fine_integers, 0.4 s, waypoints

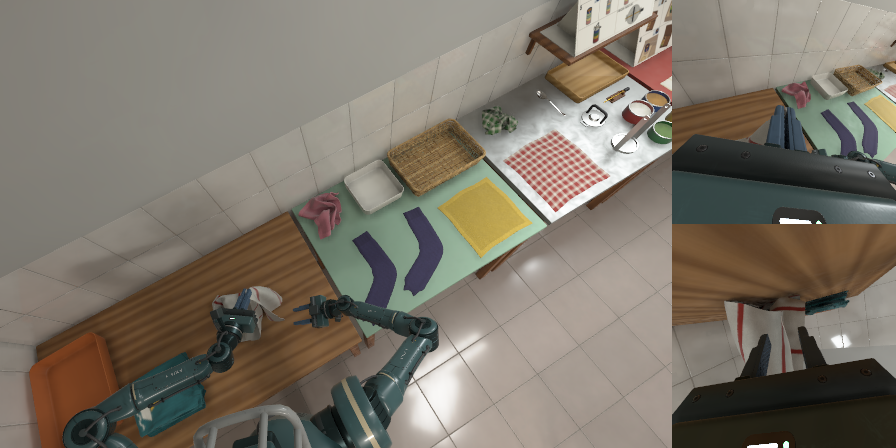R 436 -148 91, 36 87 -34, -92 39 0, 39. L 499 -70 386, 75 -52 -41, -57 -82 1, 3. Base. Camera 88 -270 1402, 42 -13 -90, -49 -87 -10
43606,-14774,9102,-11080,16669,7734,3897,49890,-6978,38589,22864,-7109,14744,276,0,0,0

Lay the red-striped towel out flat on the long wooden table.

45963,-8611,6379,-11216,16569,7782,3897,49882,-6981,38595,22856,-7115,14750,491,2,-11,0
